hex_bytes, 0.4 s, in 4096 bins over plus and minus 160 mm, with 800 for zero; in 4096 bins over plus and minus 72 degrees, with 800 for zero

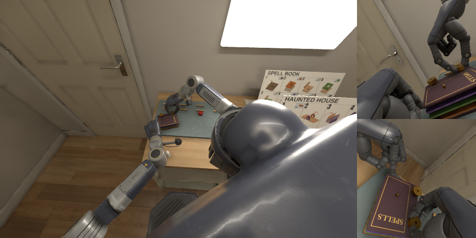R -32 558 491, 1 100 0, -100 1 5, 9, tips 14 37 122, 24 61 124, 5 62 124, -10 41 57, -22 41 52. L -121 571 399, -8 76 65, 30 64 -71, 0, tips 21 -44 80, 18 -46 124, 6 -43 75, -10 -40 66, -22 -39 60. Base. Head -41 52. Camera 626, 0 79 62, 100 0 0

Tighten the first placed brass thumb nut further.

80C8077FD7F9801B59FFF8048167F68008008007FF7DA7F27F78197EF800800800800800800800800800FF7800800800800800800800800800800800800800800800800800800800800
